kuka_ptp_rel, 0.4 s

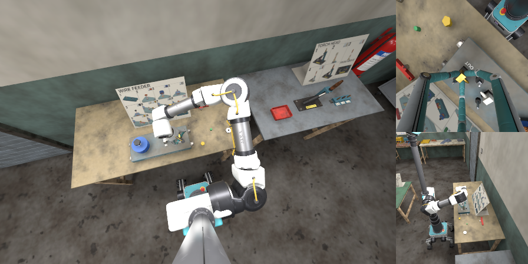R joints 123 8 -118 105 -79 72 166, 450 31 79, 18 -19 -97, -19 96 -22, 15, tips 0 -13 198, 11 7 199, -14 8 199. Torso joints 277. Base. Camera 118 -15 976, 35 -9 -93, -24 -97 0

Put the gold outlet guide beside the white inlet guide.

PTP_REL {A1 -0.25, A2 -0.12, A3 -0.18, A4 0.02, A5 -0.27, A6 -0.21, A7 0.22}
GRIP(0.2)
SET_base({forward -0.1, left -0.4, turn_left 0.02})
